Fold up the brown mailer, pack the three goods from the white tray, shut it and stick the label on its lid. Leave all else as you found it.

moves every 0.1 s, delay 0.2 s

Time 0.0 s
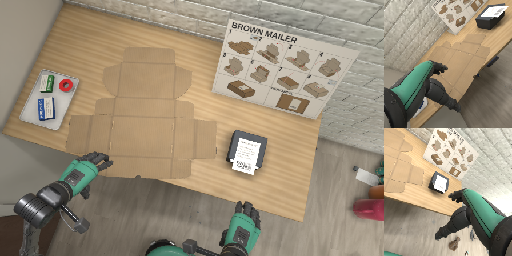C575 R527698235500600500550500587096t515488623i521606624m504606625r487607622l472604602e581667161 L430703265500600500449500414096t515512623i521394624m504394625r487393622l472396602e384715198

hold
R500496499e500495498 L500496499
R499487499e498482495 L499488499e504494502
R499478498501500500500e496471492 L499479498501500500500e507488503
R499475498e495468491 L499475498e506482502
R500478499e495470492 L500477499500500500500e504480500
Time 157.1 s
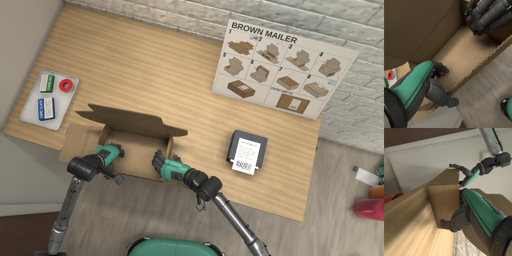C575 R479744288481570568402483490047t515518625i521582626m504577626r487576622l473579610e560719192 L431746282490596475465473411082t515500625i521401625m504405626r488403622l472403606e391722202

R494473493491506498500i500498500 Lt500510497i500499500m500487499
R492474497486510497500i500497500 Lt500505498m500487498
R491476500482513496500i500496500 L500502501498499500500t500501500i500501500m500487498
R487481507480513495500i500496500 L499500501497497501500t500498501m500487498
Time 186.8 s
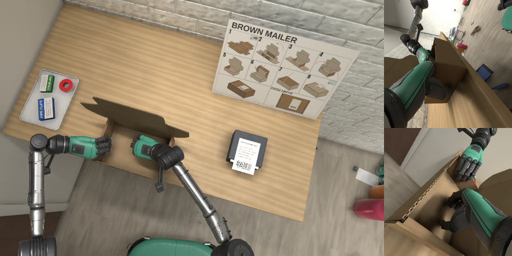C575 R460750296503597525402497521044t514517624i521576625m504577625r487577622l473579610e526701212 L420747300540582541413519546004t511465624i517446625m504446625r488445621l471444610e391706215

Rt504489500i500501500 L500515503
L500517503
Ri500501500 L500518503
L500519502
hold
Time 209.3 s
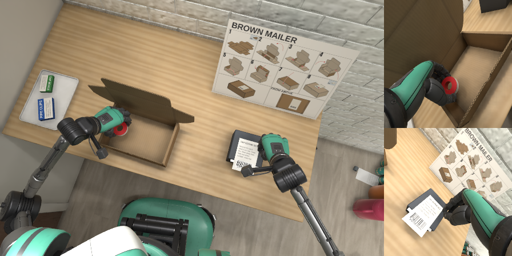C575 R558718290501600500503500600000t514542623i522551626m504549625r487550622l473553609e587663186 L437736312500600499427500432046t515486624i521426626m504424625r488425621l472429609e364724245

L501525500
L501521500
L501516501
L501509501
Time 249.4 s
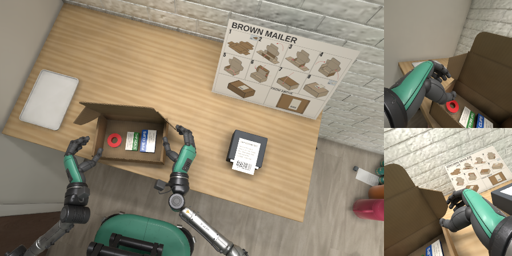C575 R485720302454540580576470558040t516520624i521578625m505573625r488573622l472576610e547701189 L417716295545554571574522436040t515481624i521426625m504426625r487425622l473423609e356744203

R505485496483492495500i500499500 L495494504
R504485500481491495500 L498498501
R502489501487494496500 L500500500500500500500
hold
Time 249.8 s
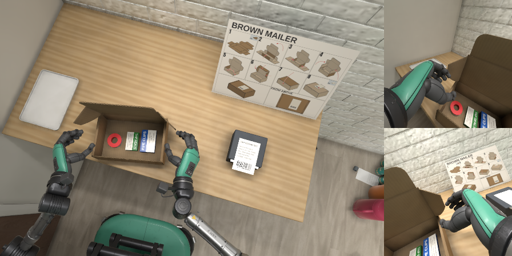C575 R487716298451556567570479569040t516519625i521574625m504574625r487575622l473577609e550691187 L414712297548562562568517429040t515481624i521426625m504426625r487425622l473423609e356743208

hold
hold
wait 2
R499500500 L499499499
L499499498
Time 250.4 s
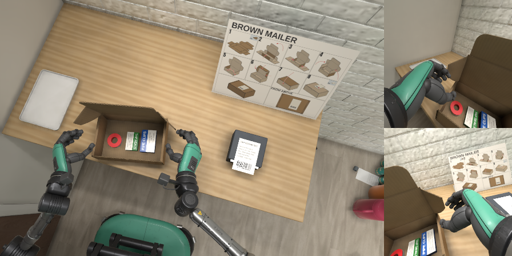C575 R487714298450562561567483572040t516519625i521574625m504574625r487575622l473577609e551690187 L414712297549562562568517429040t515481624i521426625m504426625r487425622l473423609e356743208

L500499498
L500499499
hold
hold
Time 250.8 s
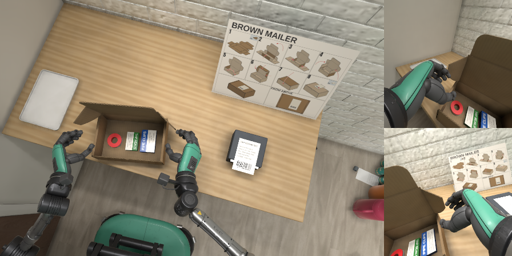C575 R487714298450562561567483572040t516519625i521574625m504574625r487575622l473577609e551690188 L414712297548562562568517429040t515481624i521426625m504426625r487425622l473423609e356743208

R504496501t499503500i500498500m500498500r500497500l500498500 L488495501t500497500i500502500m500503500r500503500l500503500
R508492502499499500500t499505500i500496500m500496500r500494500l500496500 L477490504499501500500t500495500i500504500m500505500r500505500l500505500
R509489505498496499500t500505500i500496500m500496500l500496500 L475489508498505500500t500495500m500505500r500505500l500505500e482493505
R508490508497493498500t500505500i500496500m500496500r500494500l500496500 L480491513497509501500t500495500i500504500m500505500r500505500l500505500e481491510
R506491513495491497500t500504500i500496500m500496500l500495500 L487492518496513502500t500496500i500504500m500505500r500504500l500505500
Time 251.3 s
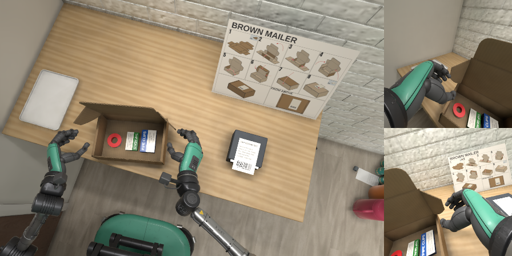C575 R489712299449563559566483573033t515523625i521571625m504571625r487571622l472574609e551688187 L408710298549563560567516428034t515478624i521429625m504429625r487429622l473427609e352741208

R502491516495490497500t500503500i500496500m500496500e499488511 L494492522495515502500t500496500i500504500m500503500
R495492516497492498500t500505499i500498500m500499500 L503493521496511501500i499500500m500501500
R490494515499496499500t500501500i500499500m500499500l500499500 L509495518498506501500t500491498i500504499m500502499
R487497513t500505499i500498500 L512497514t500498499i500501500m500501500
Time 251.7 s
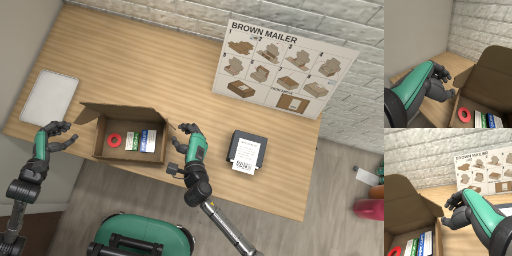C575 R490708304445568549555486582024t515528625i521567625m504566625r487566622l472569609e551684191 L404707305558567546552514416024t515473624i521434625m504434625r487434621l473432609e347737217

R487497513t501512497i500494499m500497499 L513497513t500493498i500504499m500502499
R487497512t500499500i500499500m500499500 L513497513t499504501i500499501m500499501
R488498512 L512498512i500499501
R493499507 L507499507
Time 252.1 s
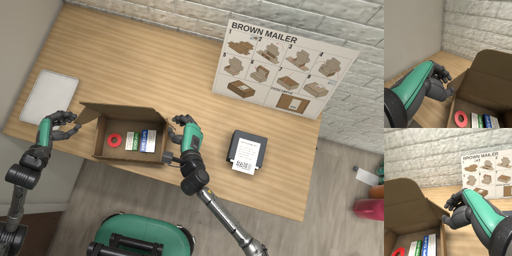C575 R485707310444568547553486584013t516536623i521563625m504565624r487566622l472568609e548685198 L409705311559568544549513414016t515467623i521436624m504436625r487434621l473432609e352736223

R497499502 L502499502
Ri500501500
hold
Rt500499500
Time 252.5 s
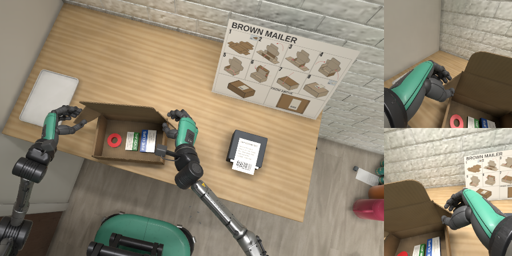C575 R482707312444568547553486583021t515529624i521565625m504565625r487566622l472568609e547685201 L412705314559568544549513414022t515471624i521434626m504435626r487434621l473432609e353735225

hold
Rt500504500i500496500m500496500r500494500l500495500 Lt500495500i500506500m500506500r500505500l500505500
hold
Ri500496500m500496500r500494500l500494500 Lt500495500i500506500m500506500r500505500l500505500
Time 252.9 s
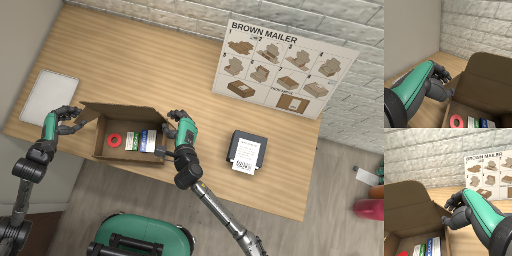C575 R482707312444568547553486583020t515529624i521565625m504564625r487565622l472567609e547685201 L412705314559568544549513414020t515471624i521436626m504436626r487435622l473434609e353735225

Rt500503500i500496500m500496500r500494500l500494500 Lt500496500i500506500m500506500r500505500l500505500
Rt500503500i500496500m500496500r500494500l500494500 Lt500496500i500506500m500506500r500505500l500505500
Rt500503500i500495500m500495500r500494500l500494500 Lt500496500i500502499m500506499r500505500l500505500
Rt500504500i500495500m500495500r500495499l500494500 Lt500496500i500500499m500505499r500505500l500505500
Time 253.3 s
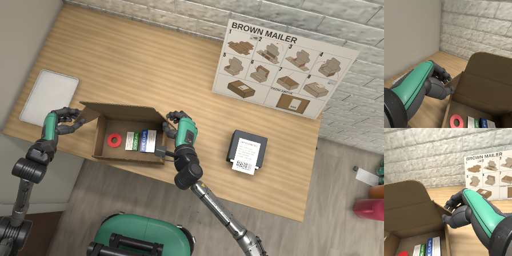C575 R482707312444568547553486583010t515534624i521559625m504559625r487556622l472559609e547685201 L412705314559568544549513414006t515464624i521443626m504444626r487442622l473441609e353735225

Rt500504500i500495500m500495500 Lt500495500r500505500l500505500
Rt500504500i500495500m500495500r500498500 Lt500499500i500501500m500501500r500506500l500505500
Rt500501500i500499500m500499500 Lt501491496i500506498m500503498
Rt501509497i500495498m501499499r500497500l501498500 Lt502482492i499511496m501505497l500502500
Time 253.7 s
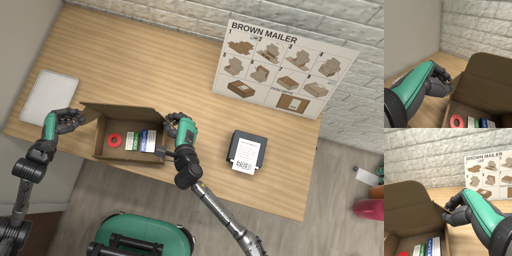C575 R482707312444568547554486583001t515537624i521554626m504553625r487551621l472553609e547685200 L412705314559568544549513414002t515462625i521443625m504448626r487448622l473447609e353735225

R500500500t502518492i499490495m501497497 Lt503476489i499513495m501507496
Rt503524489i499486494m501494497 Lt503478490
Rt502522490r501496498
Ri499486494l500499500 Lm500508496
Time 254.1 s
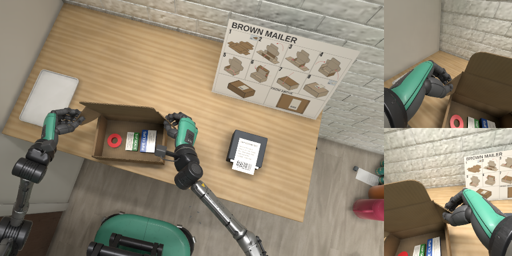C575 R482707312444568547554486583000t516540623i521554625m504552624r487550622l473551610e547685200 L412705314559568544549513414000t515459623i521445625m504448625r487451622l473449609e353735225

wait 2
R499499500500502500500 L501500500500499499500
R495500499499507501500 L503500499499496499500
R491500498498514502500 L506500498499491499500
R486500498498519503500e487505520 L512500497499485498500
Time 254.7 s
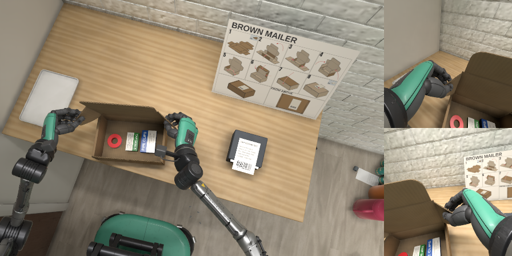C575 R482707312445568548554486583000t516540623i521553625m505552625r487549621l473550610e546686201 L412705314559568544550513414000t515459623i521445625m504448625r487451622l473449609e353735225

R481500498499521504500 L517500497498481497500
R477499500499519503500 L521500499498482498500t501479491i499514494m501507497
R475499503499513502500 L524500501499487499500
R478499504500506501500 L522501501499494499500
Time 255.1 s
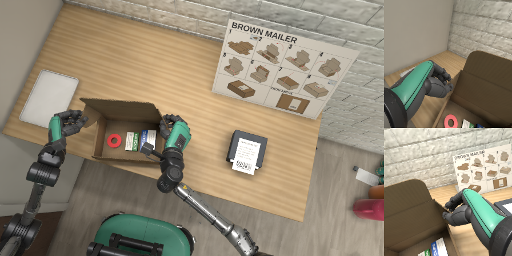C575 R478707312458567561576491564000t517540623i521555626m505551624r488546620l473550610e540689210 L416704313549567556569509428000t517459623i521443626m504449625r487451622l473449609e365736229

R483500502 Lt499478490m500507497
L511502500
R487500500
R487500500500496502500
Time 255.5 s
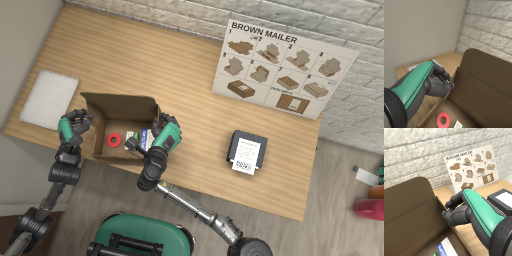C575 R475706313465568565584491554000t519542623i521560627m505554625r488546620l473550610e535690215 L419704314542567561577509437000t520457623i520438627m503446626r487451622l473449609e371735231

hold
hold
R489501499500500502500 L508502498499501498500e498498503
R490501498499504503500 L507502497499498498500e498496506
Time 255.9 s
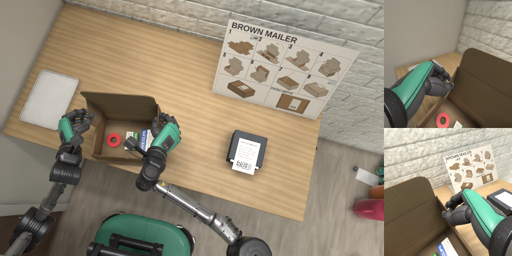C575 R475706313466568565584491553000t519542623i521560627m505554625r488546620l473550610e535690216 L420704314541567561578509437000t521456623i520437627m503446626r487451622l473449609e371735231

R491500498499507503500 L506502498499497498500e499495507
R492500499500508502500 L504502498499496498500e501496506
R494500499500508502500 L503501498499495498500e504497504
R496500498499508502500 L503501498498496498500
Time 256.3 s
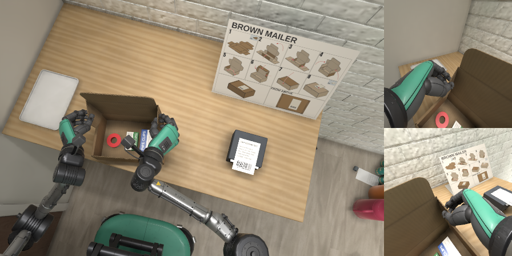C575 R474706312472567568590493544000t519542623i521559627m505554625r488546620l473550610e531691219 L420704314538567564582508443000t520456623i520438627m503446626r487451622l473449609e370733234

R496500499499505502500t500520491 L503501499499498498500
R496500499500501501500 Lt499481491i500518494
hold
hold
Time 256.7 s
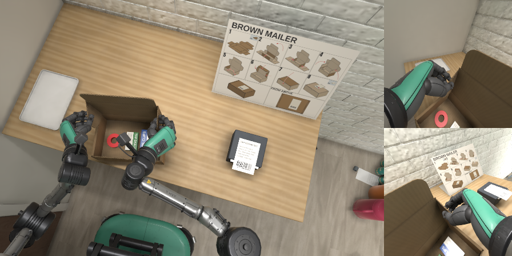C575 R474706312478567571594495534000t519542623i522558627m505553625r488546620l473550610e529691222 L420704313534567566586506449000t520456623i521439626m503446626r487451622l473449609e372733235

R495500501
R494500501 L504501500
R493500500
R492500500 L504501500
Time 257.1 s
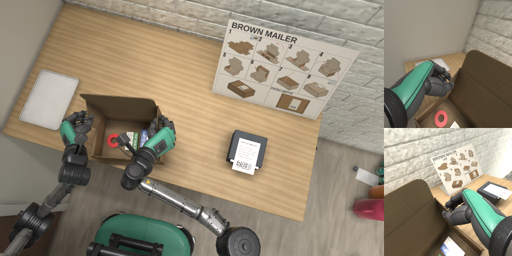C575 R474706312478567571594495533000t519542623i522558627m505553625r488546620l473550610e528691222 L419704313534567566586506449000t520456623i522439627m503447626r487451622l473449609e372733235

hold
L504501500499502500500
hold
hold
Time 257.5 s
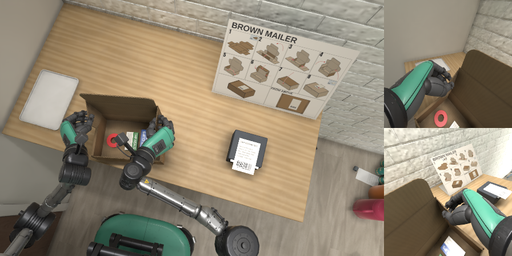C575 R473706312479567571594495533000t519543623i521559627m505554625r488546620l473550610e528691222 L420704313534567566586506449000t521456623i522439627m503447626r487451622l473449609e372732235

R494504495504497501500e504501496 L504505493504501499500
R493508490508496500500e509504491 L504509487508501499500
R493510486508496500500 L504511484508501500500t499481491i498519493
R493511486506497501500 L504512485506502500500
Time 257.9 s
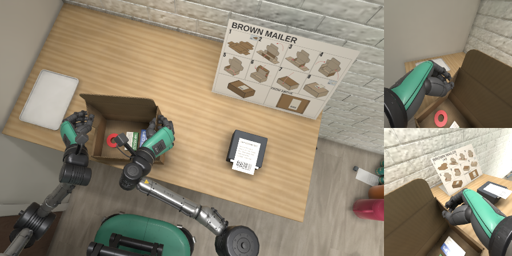C575 R473707311479564574594493533000t519543623i521559627m505554625r488546620l473550610e530692220 L420705312533565569587508451000t521456623i522438627m503447626r487451622l473449609e370734232

R494513487505497501500 L504513486505502499500
R494514487504497501500 L503514486504502499500
R494516488504498500500 L503515487504503500500
R494516489504498500500 L504515488504503500500
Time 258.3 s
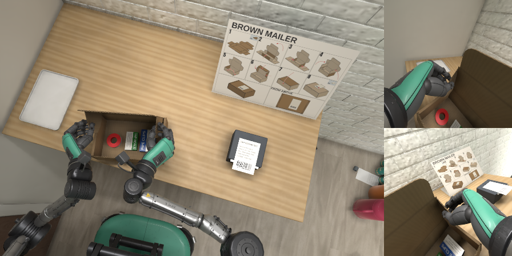C575 R473710305478556580594489534000t519543623i522559627m505554626r488546620l473550610e532695216 L419708306533557575587512453000t521456623i521438627m503447626r487451622l473449609e365738225

R494512494 L504512493e490502492
Rt501520491m500492496
R495505502
hold
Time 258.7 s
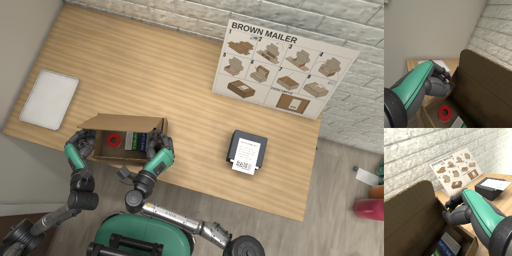C575 R472714301478551583594487533000t519542623i522559627m505554626r488546620l473550610e533698214 L419712301533552578587515453000t521456623i521438627m503448626r487451622l473449609e361739222

R495506501499497500500 L503504501499503500500
R496511496501494499500 L501509496502505501500
R497516491504491498500 L500515490505507502500
R498520488506489497500e514501481 L499518487506508502500
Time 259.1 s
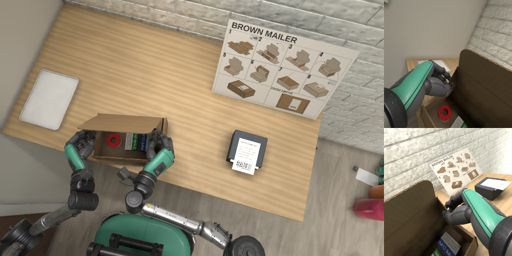C575 R472714300477550583593485534000t519543623i522559627m504553625r488546620l473550610e534698213 L419713301534551579586516452000t521456623i521438627m503448626r487451622l473449609e358739220

R498521488506489496500 L499519488507509502500
R499521490506489496500 L499519490508509502500
R499522491506490497500 L498520491507508502500
R500520494505491497500 L499517493506507502500
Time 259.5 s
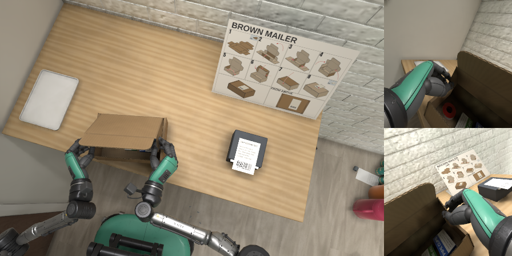C575 R473721296469542585587476543000t519542623i522559627m504553625r488546620l473550610e539699205 L417720296540543581581525447000t521456623i521438627m503448626r487451622l473449609e346738212

R501517496504492497500 L501514496504506502500t500480490i499520493m501505497
R503512502501494498500e505504489 L505509500502503501500
R506508507499495500500e505503490 L510505504500501500500
R509506511498495500500 L513503507499500500500
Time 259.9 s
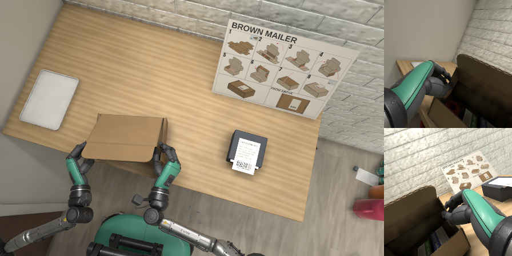C575 R474725294464537586582468548000t521541624i522559627m504552625r488546620l473550610e542701200 L417724294543538582578531445000t521457623i522439627m503448626r487451622l473449609e340736208

R509506513498495500500 L514502509499499500500e515504510
R510505514498495500500 L515502509499499500500
R509505514498495500500e504497494 L515502509499499500500
R509505514497494500500e503501492 L514502509499499501500
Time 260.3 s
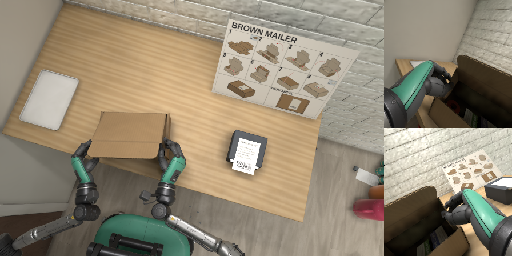C575 R479726299461536585580468550000t521541624i522559627m504552625r488546620l473550610e543700198 L421725297540537584580531448000t521457623i522439627m503448625r487451622l473449609e346738211

R509505514497494500500e503501493 L514502509499499501500
R510505514498495500500e502501495 L515502509498499500500t501479489
R509505513498495500500e501503495 L514502509498499500500
R505505509t498522489m500495497 L510502507
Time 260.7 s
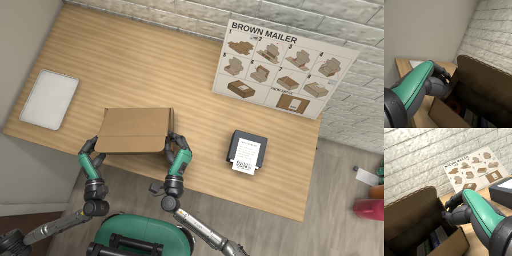C575 R483726304458537583578468554000t521541624i522559627m504552625r488546620l473550610e544701196 L426725300537537585582531451000t521457623i522439627m503448625r487451622l473449609e354740214

hold
L503501502499502500500
hold
Rt497519492i498481493 Lt501484493i498515495m501503499
Rt496515493i498483494m501497498r500501501 L502501501t500494498i499505499m500501500
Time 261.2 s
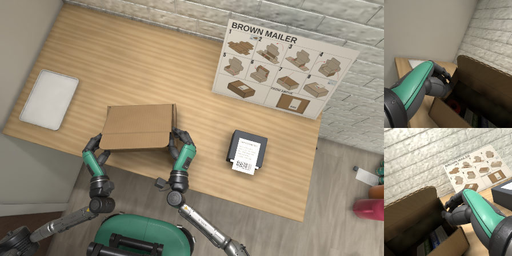C575 R485726307456537582577468555000t521541623i522560627m504552625r488546620l473550610e544701195 L427725301536537586582531452000t521457623i522439627m503448625r487451622l473449609e357741215

Rt496513495i498485495m501498499 L501501501t500501500i500499500m500499500r500499500l500499500
Rt496511496i498486496 L499501501i501499500m500499500r500498500l500498500
Rt496510497i499487496m500499500 Lt500501500i501498500m500498500r500497500l500497500
Rt495509497i499488496 L498500501t500502500i501498500m500497500r500497500l500497500
